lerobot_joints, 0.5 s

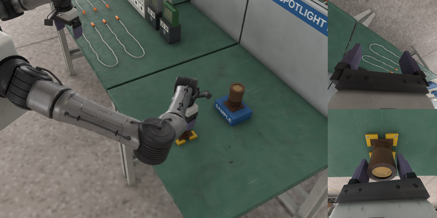R joints 45 74 -61 98 77 -77 -142, 444 -498 86, 0 0 -100, -28 -96 0, 66. L joints 70 25 -61 115 81 -115 83, 442 77 272, 0 0 -100, 0 100 0, 94. Torso joints 380. Base. Camera -301 -933 1062, 56 40 -73, 58 -81 0
{"right_j1.pos": 45.0, "right_j2.pos": 74.4, "right_j3.pos": -60.9, "right_j4.pos": 97.7, "right_j5.pos": 77.0, "right_j6.pos": -77.3, "right_j7.pos": -141.7, "right_grip.pos": 70, "left_j1.pos": 69.8, "left_j2.pos": 25.1, "left_j3.pos": -61.2, "left_j4.pos": 114.7, "left_j5.pos": 80.6, "left_j6.pos": -115.1, "left_j7.pos": 82.9, "left_grip.pos": 100, "t1.pos": 380.5, "forward.pos": 0.0, "left.pos": 0.0, "turn_left.pos": 0.0}

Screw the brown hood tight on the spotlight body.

{"right_j1.pos": 45.0, "right_j2.pos": 74.4, "right_j3.pos": -60.9, "right_j4.pos": 97.7, "right_j5.pos": 77.0, "right_j6.pos": -77.3, "right_j7.pos": -141.9, "right_grip.pos": 51, "left_j1.pos": 69.8, "left_j2.pos": 25.1, "left_j3.pos": -61.2, "left_j4.pos": 114.7, "left_j5.pos": 80.6, "left_j6.pos": -115.1, "left_j7.pos": 82.9, "left_grip.pos": 100, "t1.pos": 380.5, "forward.pos": 0.0, "left.pos": 0.0, "turn_left.pos": 0.0}
